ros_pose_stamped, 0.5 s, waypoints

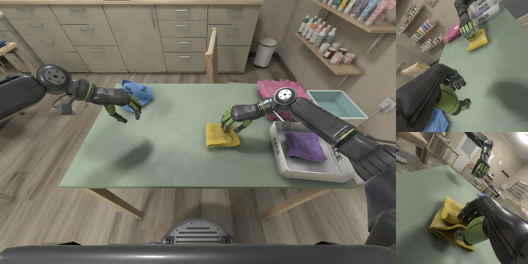R 481 -131 41, -2 37 -93, -3 93 37, 25, tips 15 27 125, 21 67 125, 4 67 125, -12 68 122, -28 70 109. L 481 249 116, 5 -13 -99, -35 92 -14, 31, tips 15 -24 124, 21 -70 125, 4 -70 125, -12 -71 122, -27 -72 109. Base. Head 0 52. Camera 98 1 522, 62 0 -79, 0 -100 0
right_pose: {position: {x: 0.4812, y: -0.1307, z: 0.0409}, orientation: {x: 0.016, y: -0.982, z: -0.188, w: 0.006}}
right_gripper: {position: 0.0247}
right_thumb: {thumb_x: 0.0149, thumb_y: 0.0270, thumb_z: 0.1246}
right_index: {index_x: 0.0212, index_y: 0.0665, index_z: 0.1254}
right_middle: {middle_x: 0.0039, middle_y: 0.0667, middle_z: 0.1251}
right_ring: {ring_x: -0.0124, ring_y: 0.0676, ring_z: 0.1218}
right_little: {little_x: -0.0278, little_y: 0.0696, little_z: 0.1094}
left_pose: {position: {x: 0.4809, y: 0.2489, z: 0.1159}, orientation: {x: -0.182, y: 0.981, z: -0.071, w: 0.012}}
left_gripper: {position: 0.0309}
left_thumb: {thumb_x: 0.0147, thumb_y: -0.0240, thumb_z: 0.1243}
left_index: {index_x: 0.0210, index_y: -0.0699, index_z: 0.1253}
left_middle: {middle_x: 0.0042, middle_y: -0.0698, middle_z: 0.1254}
left_ring: {ring_x: -0.0124, ring_y: -0.0706, ring_z: 0.1220}
left_little: {little_x: -0.0273, little_y: -0.0724, little_z: 0.1094}
base: {forward: 0.0000, left: 0.0000, turn_left: 0.000}
head: {pan: -0.001, tilt: 0.906}

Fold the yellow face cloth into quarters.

right_pose: {position: {x: 0.4812, y: -0.1297, z: 0.0453}, orientation: {x: 0.014, y: -0.983, z: -0.183, w: 0.006}}
right_thumb: {thumb_x: 0.0152, thumb_y: 0.0268, thumb_z: 0.1239}
right_index: {index_x: 0.0212, index_y: 0.0675, index_z: 0.1254}
right_middle: {middle_x: 0.0038, middle_y: 0.0672, middle_z: 0.1249}
right_ring: {ring_x: -0.0124, ring_y: 0.0686, ring_z: 0.1218}
right_little: {little_x: -0.0273, little_y: 0.0698, little_z: 0.1094}
left_pose: {position: {x: 0.4809, y: 0.2487, z: 0.1160}, orientation: {x: -0.182, y: 0.981, z: -0.071, w: 0.012}}
left_gripper: {position: 0.0310}
left_thumb: {thumb_x: 0.0148, thumb_y: -0.0233, thumb_z: 0.1244}
left_index: {index_x: 0.0210, index_y: -0.0703, index_z: 0.1253}
left_middle: {middle_x: 0.0042, middle_y: -0.0705, middle_z: 0.1254}
left_little: {little_x: -0.0273, little_y: -0.0726, little_z: 0.1094}
